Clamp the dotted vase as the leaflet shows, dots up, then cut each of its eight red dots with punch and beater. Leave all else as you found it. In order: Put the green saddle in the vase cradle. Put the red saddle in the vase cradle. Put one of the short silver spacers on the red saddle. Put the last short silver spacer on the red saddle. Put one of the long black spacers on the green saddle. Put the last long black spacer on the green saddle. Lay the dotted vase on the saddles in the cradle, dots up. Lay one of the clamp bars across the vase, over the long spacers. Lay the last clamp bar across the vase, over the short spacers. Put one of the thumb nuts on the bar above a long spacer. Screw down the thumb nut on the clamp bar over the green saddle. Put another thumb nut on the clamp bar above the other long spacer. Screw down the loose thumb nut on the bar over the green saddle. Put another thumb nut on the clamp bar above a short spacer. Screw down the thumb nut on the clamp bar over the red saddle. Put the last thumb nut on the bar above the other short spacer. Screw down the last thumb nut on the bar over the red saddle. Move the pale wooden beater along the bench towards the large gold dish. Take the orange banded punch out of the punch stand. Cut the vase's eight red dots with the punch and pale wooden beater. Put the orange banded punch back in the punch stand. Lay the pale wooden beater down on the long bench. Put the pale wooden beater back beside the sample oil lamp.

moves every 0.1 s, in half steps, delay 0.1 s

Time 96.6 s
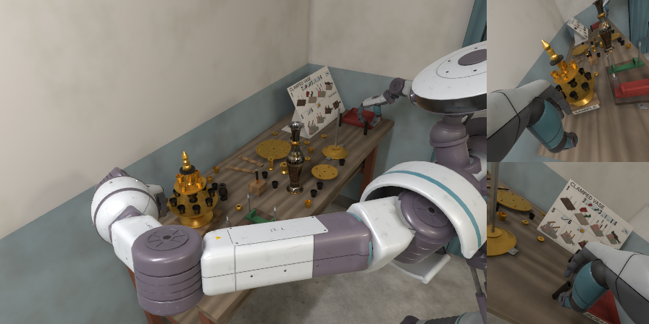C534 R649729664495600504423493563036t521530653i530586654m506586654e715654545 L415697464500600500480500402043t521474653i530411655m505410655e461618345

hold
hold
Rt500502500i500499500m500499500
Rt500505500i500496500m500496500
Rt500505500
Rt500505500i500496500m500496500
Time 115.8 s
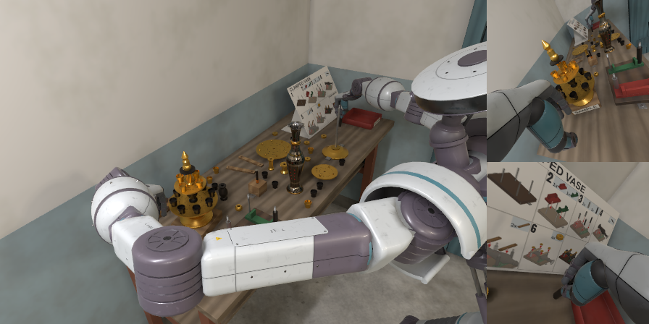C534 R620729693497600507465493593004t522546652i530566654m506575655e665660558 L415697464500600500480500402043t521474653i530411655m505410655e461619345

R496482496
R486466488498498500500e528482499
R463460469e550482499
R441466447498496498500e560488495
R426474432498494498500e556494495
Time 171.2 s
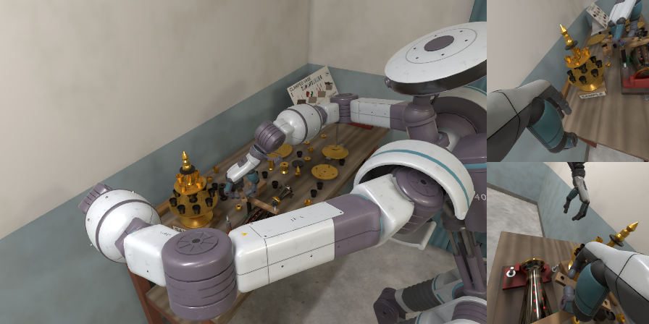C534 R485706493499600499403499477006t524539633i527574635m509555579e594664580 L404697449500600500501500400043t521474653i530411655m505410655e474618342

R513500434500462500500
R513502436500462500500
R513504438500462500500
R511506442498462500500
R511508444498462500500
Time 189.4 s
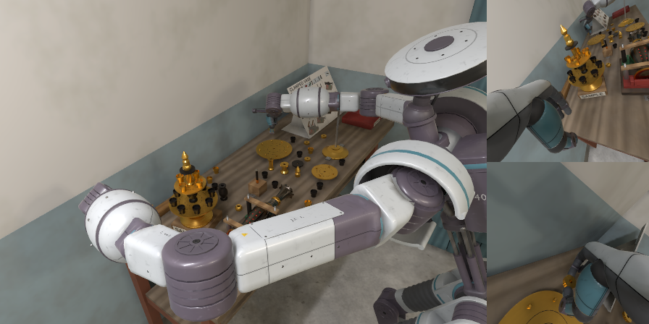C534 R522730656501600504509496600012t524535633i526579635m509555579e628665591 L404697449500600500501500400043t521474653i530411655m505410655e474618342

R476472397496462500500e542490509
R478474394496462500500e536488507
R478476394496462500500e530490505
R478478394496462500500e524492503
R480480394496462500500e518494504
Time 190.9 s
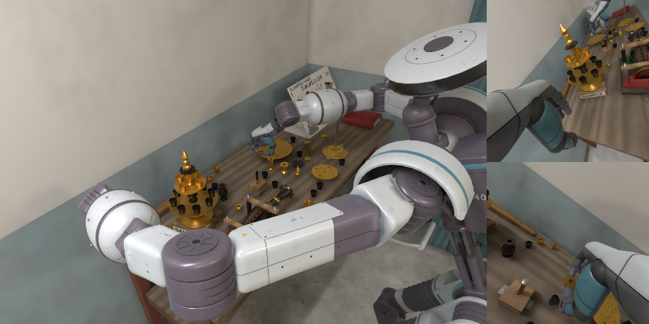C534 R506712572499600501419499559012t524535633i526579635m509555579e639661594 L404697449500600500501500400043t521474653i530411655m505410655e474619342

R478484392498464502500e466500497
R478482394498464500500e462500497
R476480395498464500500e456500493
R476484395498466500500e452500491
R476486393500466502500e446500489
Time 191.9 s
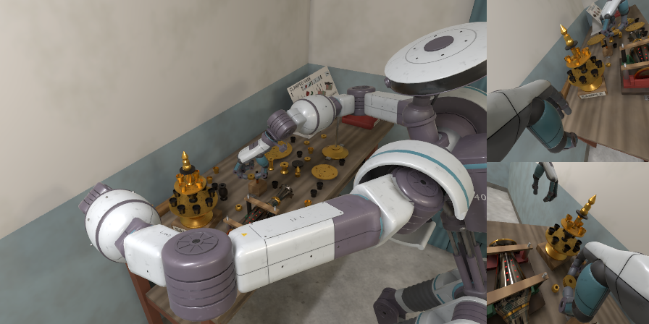C534 R493704516497600501400497500012t524535633i526579635m509555579e613661589 L404697449500600500501500400043t521474653i530411655m505410655e474618342

R483506444500484502500
R489514470500492500500
R496514490498496500500
hold
hold
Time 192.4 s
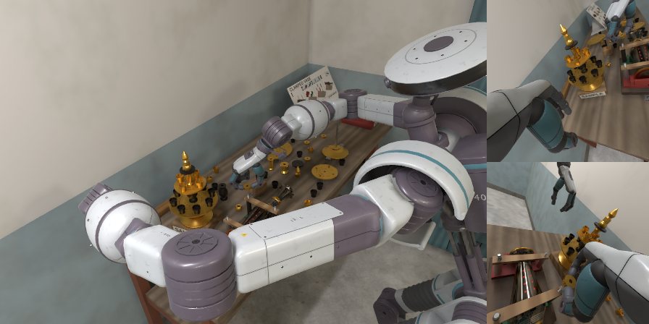C534 R490706505497600500401497488012t524535633i526579635m509555579e604662585 L404697449500600500501500400043t521474653i530411655m505410655e474619342

hold
R502514500
R502528502
R502530502
R500522502498500500500
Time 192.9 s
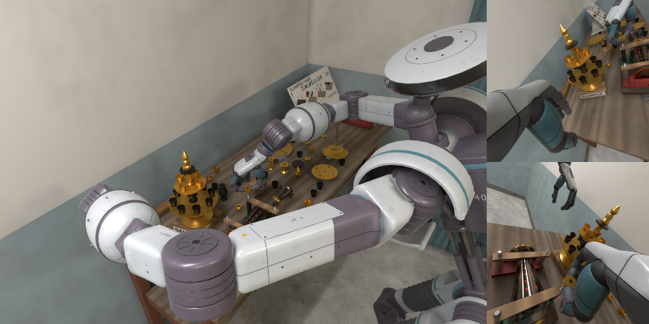C534 R490709506497600500401497488012t524535633i526579635m509555579e605664585 L404697449500600500501500400043t521474653i530411655m505410655e474619342

R500516500
R500514500
R500512500
R500512500
hold
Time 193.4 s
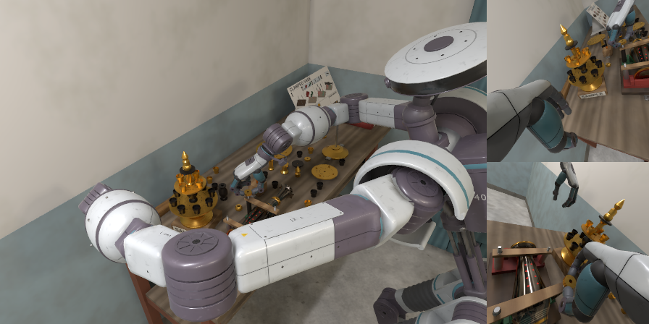C534 R490713506497600499401497488012t524535633i526579635m509555579e606667585 L404697449500600500501500400043t521474653i530411655m505410655e474619342

hold
hold
R500504500
R500510500
R500512500
R500510500
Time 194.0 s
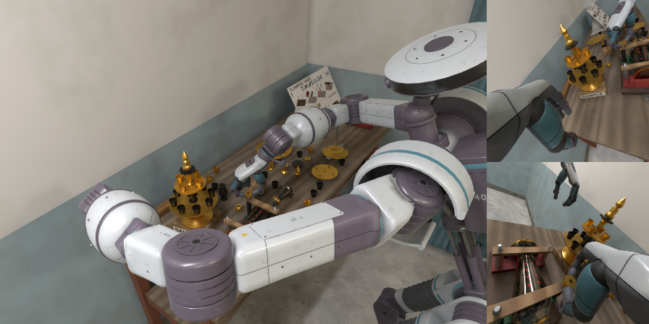C534 R490715506497600499401497488012t524535633i526579635m509555579e606668584 L404697449500600500501500400043t521474653i530411655m505410655e474619342

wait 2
Rt501503499i501495498
Rt500501500i500498500
Rt500499500i500501500
hold
Rt500499500
Rt500499500i500501500
Rt500496500i500503500
Rt500495500i499504500
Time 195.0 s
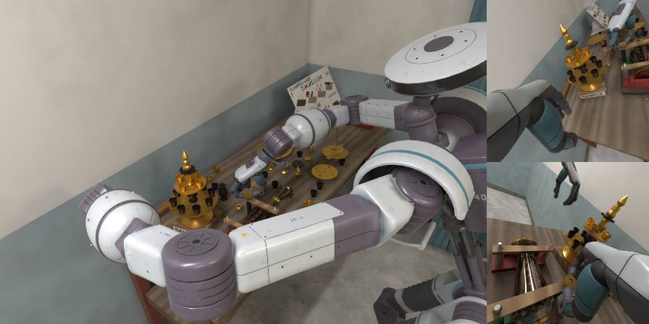C534 R490716506497600499401497488014t524534633i526581635m509555579e607669584 L404697449500600500501500400043t521474653i530411655m505410655e474619342

hold
Rt500499500m500499506
R504500496t500502500i500501500m500500507e496492500
R515500474502500496500t500502500m500501509
R527500459502500494500m500500508
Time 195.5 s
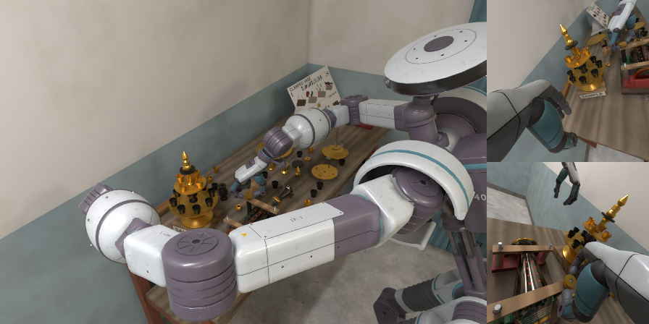C534 R490716505497600499401497488020t524529633i525585636m509554583e607669584 L404697449500600500501500400043t521474653i530411655m505410655e474619342

R522500498m500499506
R509500554m500499504
R486498574m500500502
R465502567e504482508
R460502517i500494498
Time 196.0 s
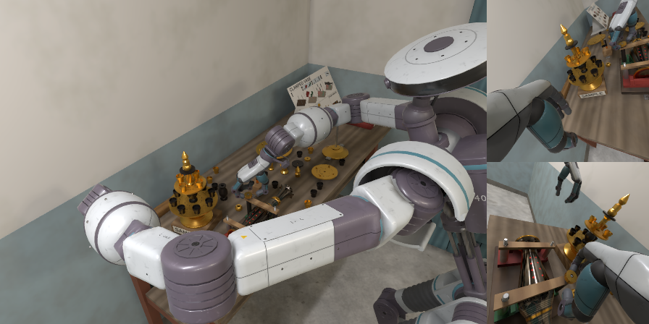C534 R493716508500600500401500488021t524531633i525590637m509554592e609667586 L404697448500600500501500400043t521474653i530411655m505410655e474619342

R463500463i500498499
R486498426i500500499
R512498420502500500500i500501500m500500501
R535500439
R540502483t505503499e518500508
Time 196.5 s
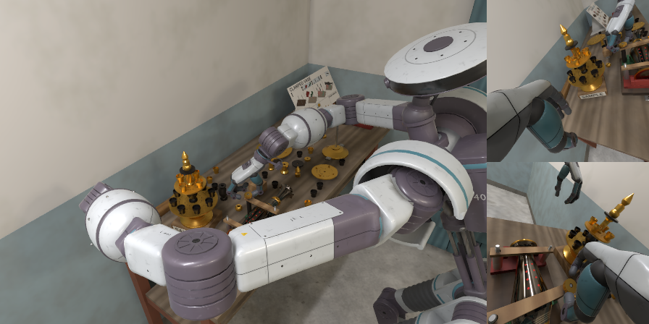C534 R489716502500600499401500488021t521529634i525585635m509554592e602668583 L404697450500600500501500400043t521474653i530411655m505410655e474619342

R531502537t501501500e547488523
R514498574e553482525
R488500576t499500500e532484517
R465502563i500493499
R460502511i500494499
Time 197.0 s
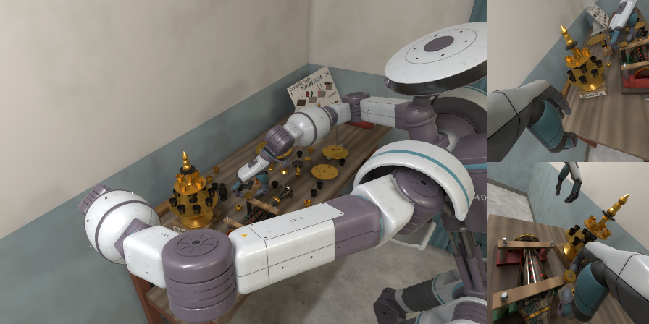C534 R493716509500600501401500488020t525531633i525590636m509554593e609666586 L404697449500600500501500400043t521474653i530411655m505410655e474618342

R463498461i500499500
R486500428
R514500422e468510481
R535500437t507503499e492508494
R540500481t505503498e518502508
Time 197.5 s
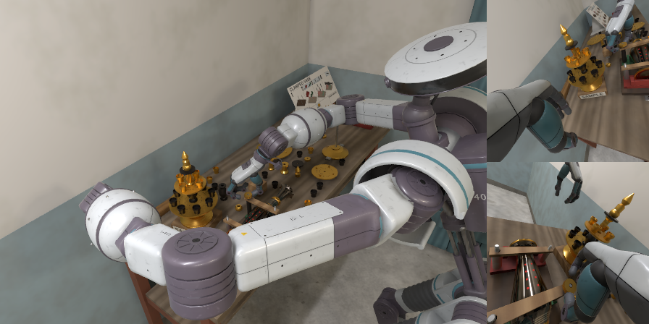C534 R489716502500600500401500488021t521528635i525585635m509554593e602668583 L404697450500600500501500400043t521474653i530411655m505410655e474618342

R533504537t501501499e546496521
R514500574e553486525
R486500576t499500500e530484517
R465502565e506488506
R460502511i500494498e476498491
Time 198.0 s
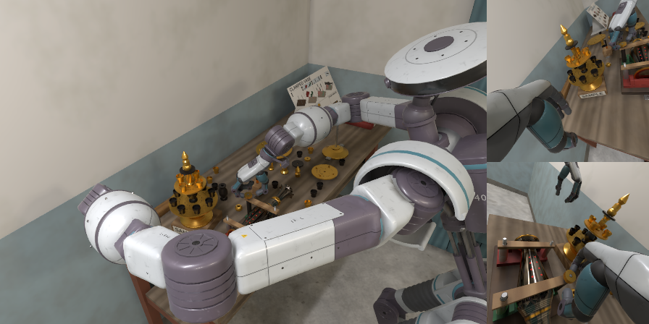C534 R492716509500600501401500488020t525531633i525590636m509554593e608666586 L404697449500600500501500400043t521474653i530411655m505410655e474619342

R463498461i500499500e452506479
R488500426e451514477
R514500420e468514481
R533500437e492512492
R538500481t505503499e518504506
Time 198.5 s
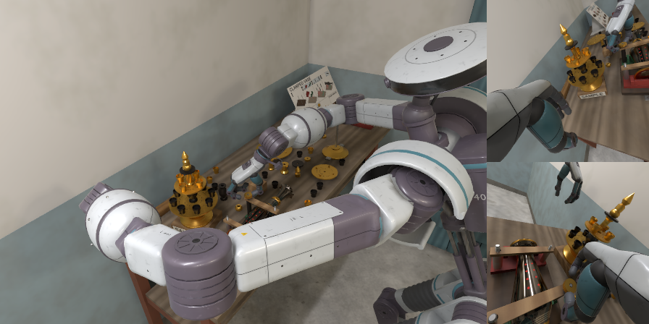C534 R489716502500600499401500488021t521529634i525585635m509554593e602668583 L404697450500600500501500400043t521474653i530411655m505410655e474619342

R533504537t501501500e547494523
R516500574
R488500578t499499500
R465502565i500493498
R460500511i500494498
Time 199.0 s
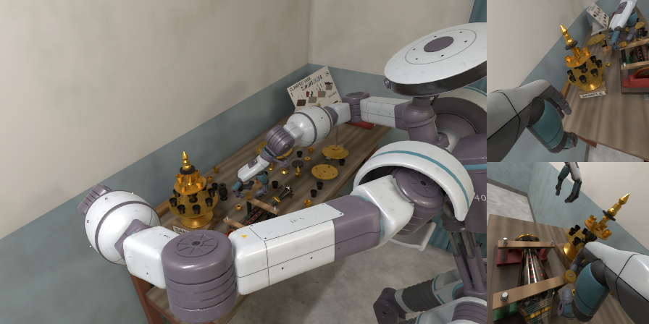C534 R493716509500600501401500488020t524531633i525590636m509554593e609666586 L404697449500600500501500400043t521474653i530411655m505410655e474619342

R463498461i500499499e452502479
R486500426e451506477
R512500420i500501500e466512481
R535500439t507503499e492514492
R540500481t505504498e518504508
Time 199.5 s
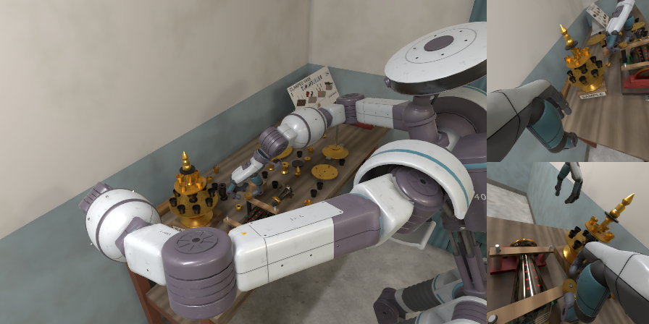C534 R489716502500600500401500488021t520528634i525585635m509554593e601667583 L404697450500600500501500400043t521474653i530411655m505410655e474618342

R533502537t501501500e547492523
R516502574
R486498578
R465502565i500493499
R460502511i500494499
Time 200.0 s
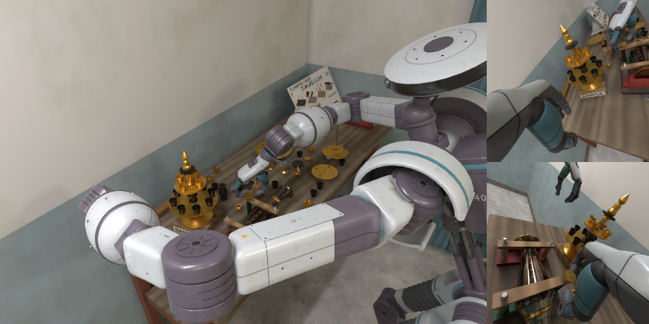C534 R493716509500600501401500488021t524531633i525590636m509554593e608666586 L404697449500600500501500400043t521474653i530411655m505410655e474619342

R463500461i500499500e452502479
R486498426
R512498420
R535500439
R539500475t509505497
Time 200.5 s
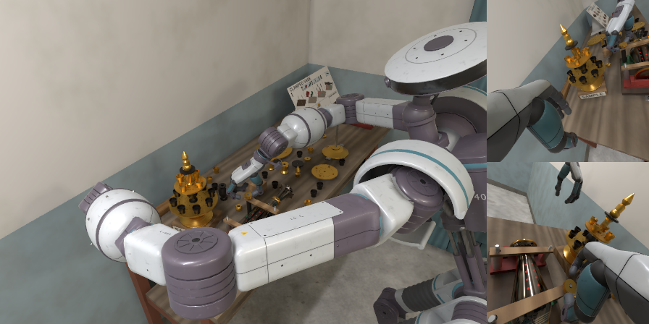C534 R489716503500600500401500488022t515527635i525585635m509554593e602667583 L404697450500600500501500400043t521474653i530411655m505410655e474618342

R530500521t511506496e538492519
R511500560t511505496e547484523
R486500574t502500500e530484517
R471502563t499498501e508488506
R480502506i500495499e486500494
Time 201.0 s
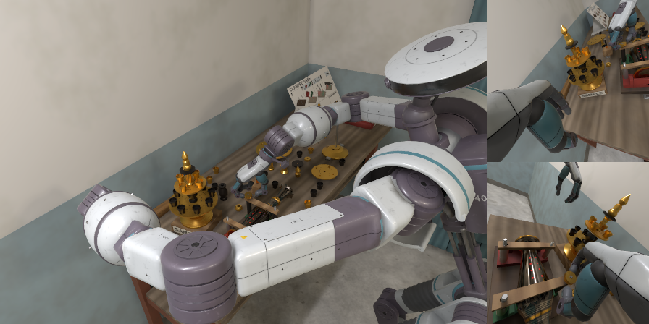C534 R492716508500600501401500487018t527533631i525589636m509554593e608666586 L404697448500600500501500400043t521474653i530411655m505410655e474618341

R495498456i500499500e472508487
R505502452
hold
R500498498
hold
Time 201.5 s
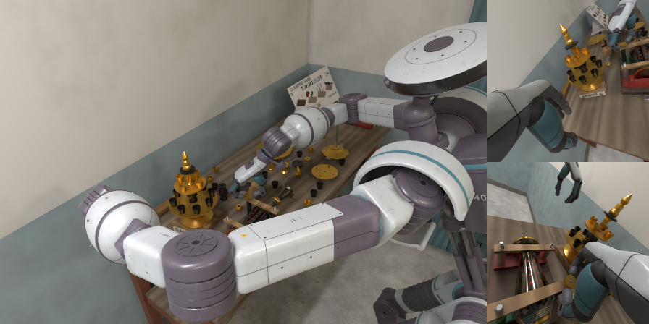C534 R490716505500600500401500488019t524531633i525585635m509554593e605667584 L404697449500600500501500400043t521474653i530411655m505410655e474619342

hold
hold
R513500472
R527500457
R524502499
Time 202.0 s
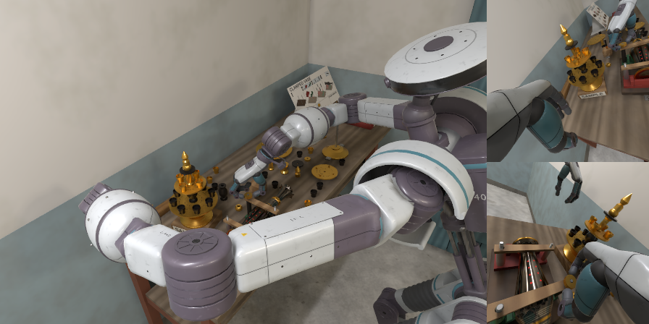C534 R491716504500600500401500488019t524531633i525585635m509554593e604667584 L404697449500600500501500400043t521474653i530411655m505410655e474618342

R509500556e540486519
R484500574e530480517
R466502569e506484508
R460502515i500494498e476500493
R463498463i500499499e454506479
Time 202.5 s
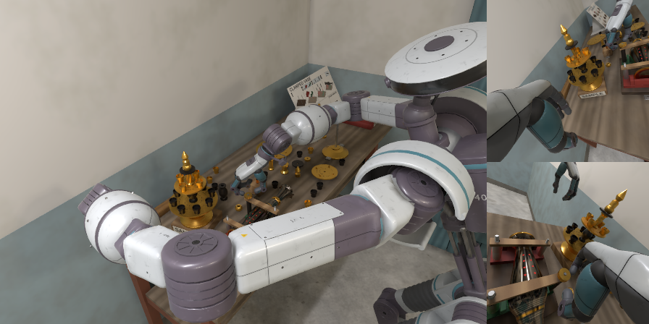C534 R491717512500600500401500488019t524531633i525586635m509554593e608665586 L404697449500600500501500400043t521474653i530411655m505410655e474619342

R486498426e453510477
R514500420i500501500e468514481
R535500439e492514492
R538500483t505503499i500500501e518504508
R531502537t501501500e544494521
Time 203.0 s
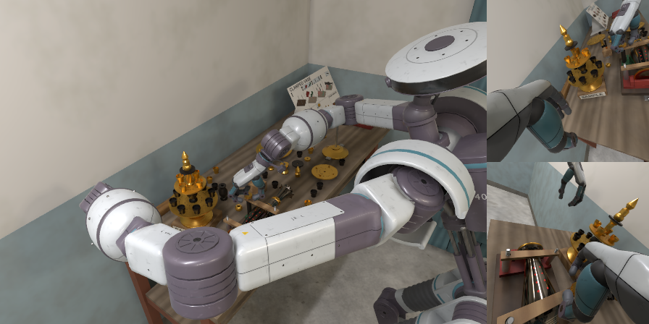C534 R490716499500600500401500488019t524530633i525585635m509554593e601668582 L404697449500600500501500400043t521474653i530411655m505410655e474618342

R516502572e553486525
R488498578t499500500e532484517
R465502565e506488506
R460502511i500494498e474500491
R463498461i500499499e452506479
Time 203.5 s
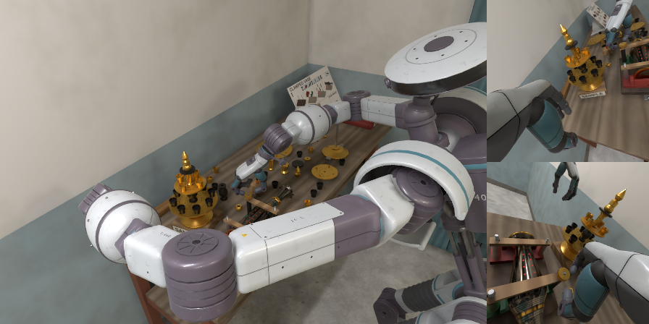C534 R491717512500600500401500488019t524531633i525586636m509554593e609665586 L404697449500600500501500400043t521474653i530411655m505410655e474619342

R486500428e453512477
R512498422i500501500e468512481
R535500437t507503499e492512492
R540502479t506503498e518506506
R531502537t501501499e544494521
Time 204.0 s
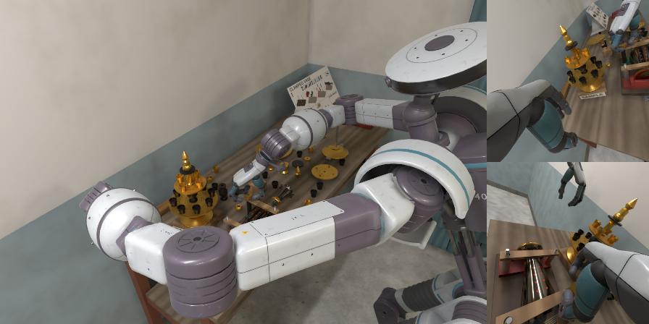C534 R490716499500600500401500488019t523530633i525585635m509554593e601667582 L404697450500600500501500400043t521474653i530411655m505410655e474618342

R514500574e553486525
R488500578t499500500e532484517
R467502563e506488506
R460502511i500495499e474500491
R463498461i500499500e452506479
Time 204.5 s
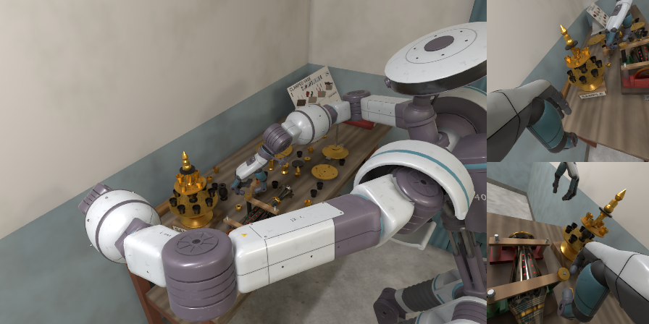C534 R491717512500600500401500488019t525531633i525586635m509554593e609665586 L404697449500600500501500400043t521474653i530411655m505410655e474618342

R486500428e451512477
R512500420e466514481
R535500437e490512492
R538500481t505503499e518504506
R531502537t501501500e546494521
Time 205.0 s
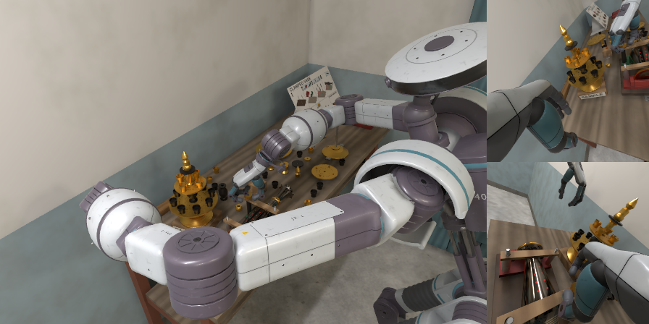C534 R490716500500600499401500488019t523530634i525585635m509554593e601667582 L404697450500600500501500400043t521474653i530411655m505410655e474619342

R514500574e553486525
R488500578t499499500e532484517
R467502565e506488506
R460502511i500495499e476498491
R463500461i500499500e452506479
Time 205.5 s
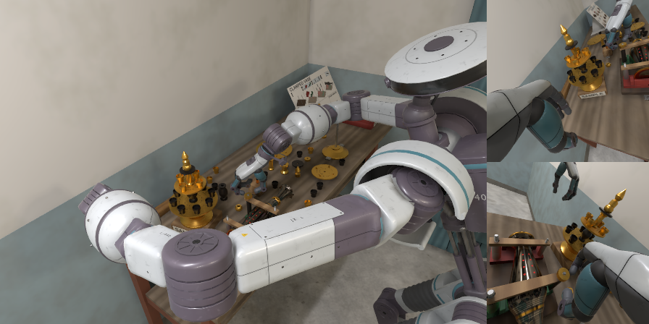C534 R491716512500600500401500488019t524531633i525586635m509554593e609665586 L404697449500600500501500400043t521474653i530411655m505410655e474618342

R486500426e451512477
R514500420e466516481
R535500437t507502500e492514492
R540500477t508504499e516504506
R531500537t502501500e546492521
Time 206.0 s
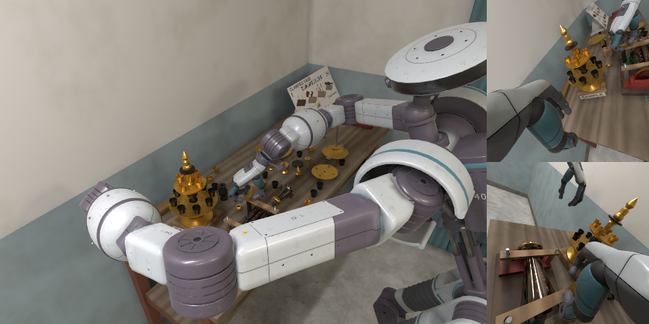C534 R491716499500600500401500488020t523530634i525585635m509554593e601667583 L404697450500600500501500400043t521474653i530411655m505410655e474619342

R514500572t500501500e553486525
R488500578t499500500e532486517
R466502571e506488506
R458502517i500494498e478498492
R463498463i500499500e452506479
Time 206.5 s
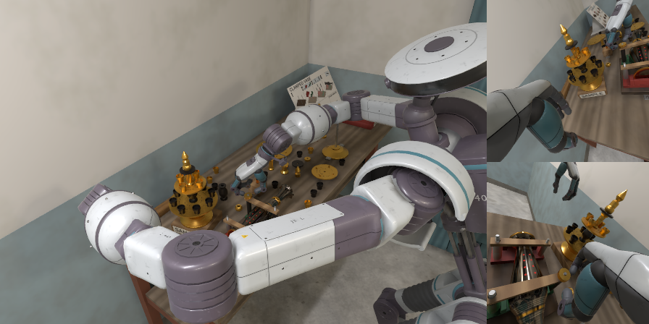C534 R491717512500600500401500488019t525531634i525586636m509554593e608665586 L404697449500600500501500400043t521474653i530411655m505410655e474619342

R488502426e453514477
R514500420e468514481
R535498437t507502499e492512492
R539498473t509504497e516506506
R530500521t511505497e538496517
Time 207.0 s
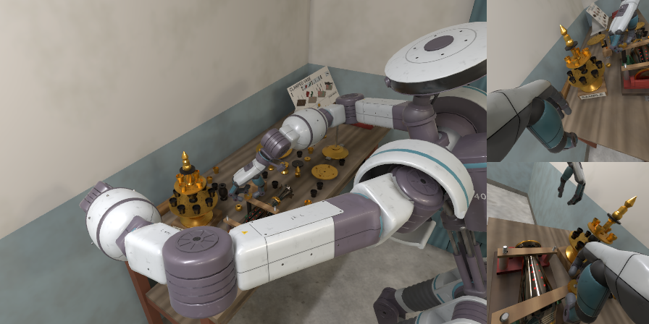C534 R491716501500600500401500488022t515528635i525585636m509554593e602667583 L404697450500600500501500400043t521474653i530411655m505410655e474618342

R511500560t507503498e547488523
R486500574t501500500e530486515
R466502569i499495498e506488506
R460500521i500494498e478496492
R467500469i500499499e458506481
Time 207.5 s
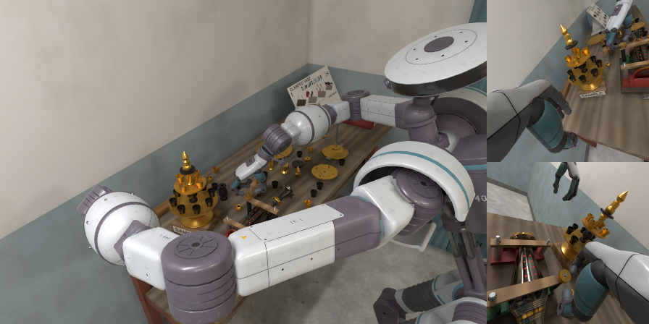C534 R490716511500600500401500488019t525531633i525586636m509554593e608664586 L404697449500600500501500400043t521474653i530411655m505410655e474619341

R495500454t499500500e476508487
R523500465i500501500e502506500
R526500481t503501500
hold
hold
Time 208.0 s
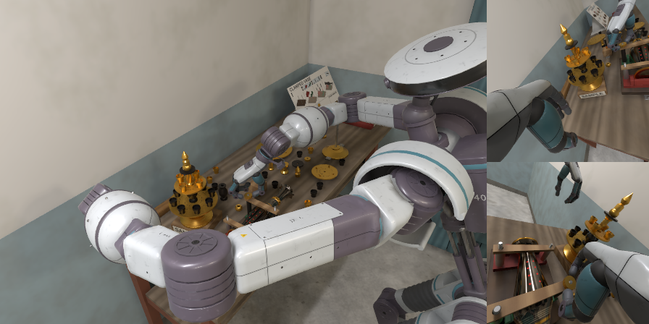C534 R490717505500600500401500488019t524531633i525585635m509554593e604666585 L404698449500600500501500400043t521474653i530411655m505410655e474619342

R500502500
hold
hold
R500474500t500497500i500503500
R504450506
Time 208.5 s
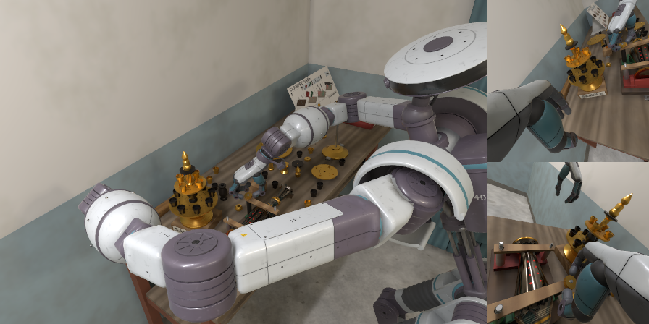C534 R490717505500600500401500488019t524531633i525586635m509554593e604666585 L404697449500600500501500400043t521474653i530411655m505410655e474619342

R523450536
R543468567498502500500e571472532
R556476587e593472536
R560480591498502500500e599474532
R562484591e601476526
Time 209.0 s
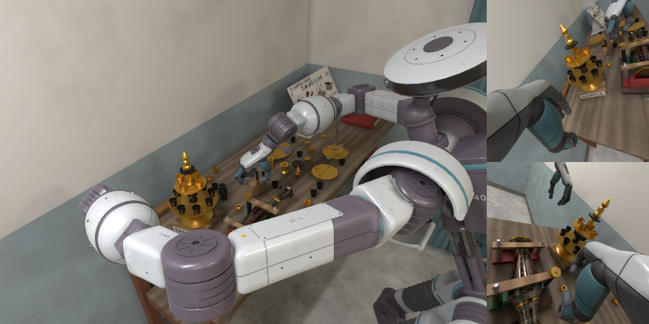C534 R498706517499600500401499489023t524528633i525588635m509554593e617659590 L404697449500600500501500400043t521474653i530411655m505410655e474619342

R560486591e601478522
R558488591500502498500e600478518
R560490591e598478512
R560490593500502500500e596476506
R560494593e596480502
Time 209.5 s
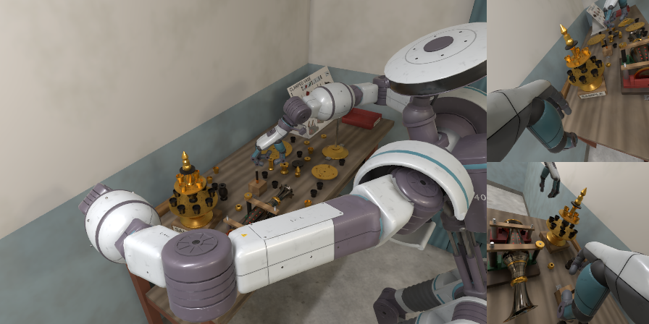C534 R514703541500600499400500490023t524528633i525588635m509554593e643653596 L404697449500600500501500400043t521474653i530411655m505410655e474618342

R560496593e590482498
R560496593e586480494
R560498591e584480492
R558498593500502500500
R560504593
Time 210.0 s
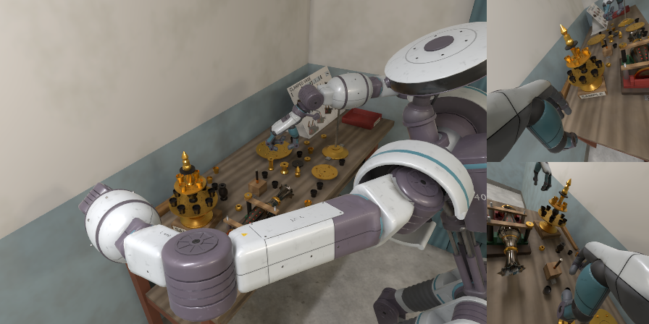C534 R530701565499600499400499491023t524528633i525588635m509554593e668648595 L404697449500600500501500400043t521474653i530411655m505410655e474618342

R560506593
R560508591
R560510593
R560514591e550484485
R560516591
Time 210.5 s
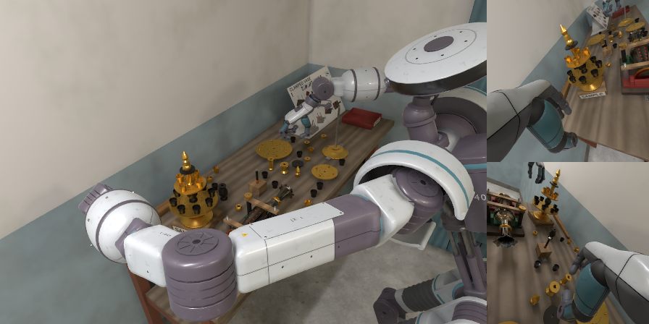C534 R546703590499600498400499491023t524528633i525588635m509554593e686645591 L404697449500600500501500400043t521474653i530411655m505410655e474619342

R558518591
R560520591
R560524589502500500500
R560526589
R558530589
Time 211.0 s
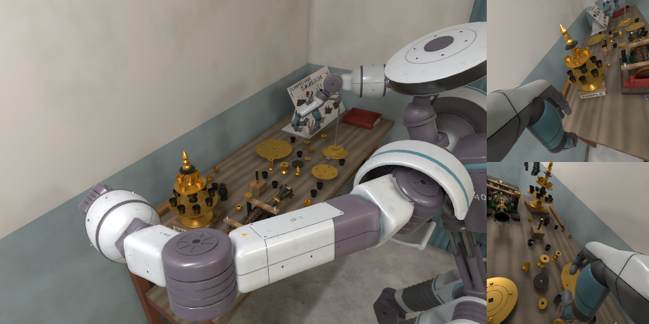C534 R562708614499600498400499491023t524528633i525588635m509554593e696643587 L404697449500600500501500400043t521474653i530411655m505410655e474618342

R558532589
R556536587e508500496
R556540585502500502500e504500498
R556542585e498506500
R556546583e492510502
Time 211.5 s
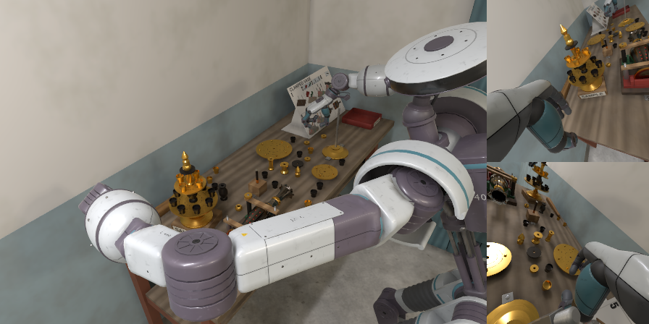C534 R577717637498600499400498491023t524528633i525589635m509554593e698644586 L404697449500600500501500400043t521474653i530411655m505410655e474618342

R554548581
R552552579
R548554571502500500500
R541552559
R527544539
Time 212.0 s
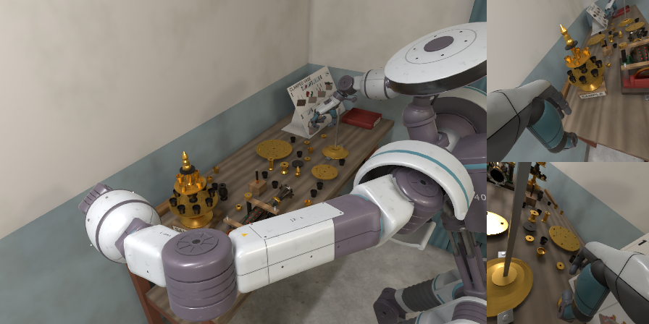C534 R590730658497600499401496490023t524528633i525589635m509554593e694649587 L404697449500600500501500400043t521474653i530411655m505410655e474619342

R512536520
R504520506
hold
R500498500
hold
